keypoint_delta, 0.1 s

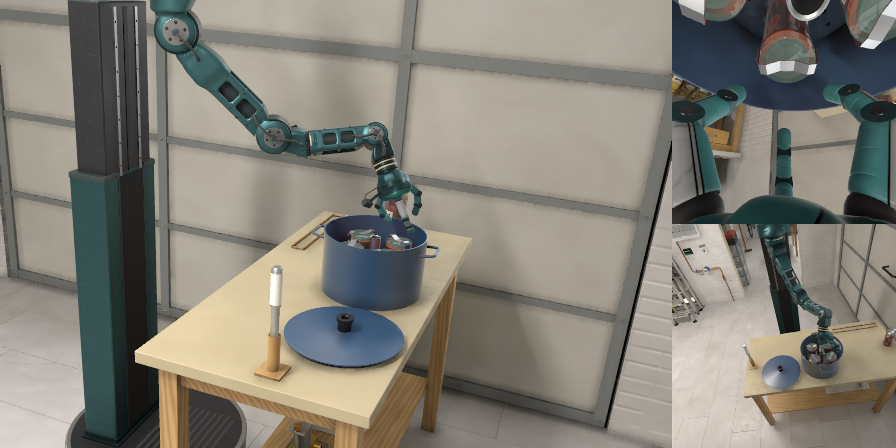R 234 589 1760, 43 86 27, -10 -26 96, 77, tips 0 -56 152, 49 28 152, -24 14 150. Base. Camera 793, 2 33 94, 100 -7 0

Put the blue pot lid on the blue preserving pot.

R490494463490502512479512491t500513500i489494500m494503502 B500500500
